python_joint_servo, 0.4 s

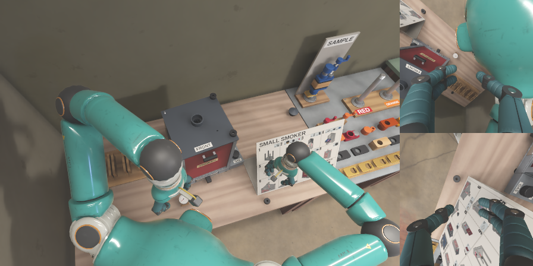R joints 90 77 -72 112 94 -84 -8, 453 -259 189, 1 0 -100, 45 89 1, 45, tips 0 -32 145, 12 30 147, -12 31 147. L joints 142 52 -51 118 -34 102 -85, 173 54 503, 0 0 -100, -95 33 0, 35, tips 0 27 146, 12 -25 147, -12 -25 147. Torso joints 453. Base. Camera 36 -58 1109, 48 15 -86, 31 -95 1
right.servo_j([1.566, 1.339, -1.249, 1.948, 1.639, -1.460, -0.140])
right.gripper.move(0.045)
right.move_thumb(0.000, -0.032, 0.145)
right.move_index(0.012, 0.030, 0.147)
right.move_middle(-0.012, 0.031, 0.147)
left.servo_j([2.474, 0.911, -0.884, 2.065, -0.597, 1.773, -1.486])
left.gripper.move(0.035)
left.move_thumb(0.000, 0.027, 0.146)
left.move_index(0.012, -0.025, 0.147)
left.move_middle(-0.012, -0.025, 0.147)
torso.move(0.453)
base.move(0.000, 0.000, 0.000)

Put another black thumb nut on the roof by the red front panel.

right.servo_j([1.502, 1.360, -1.309, 2.015, 1.560, -1.365, -0.405])
left.servo_j([2.479, 0.910, -0.883, 2.063, -0.595, 1.775, -1.484])
left.gripper.move(0.036)
left.move_index(0.012, -0.026, 0.147)
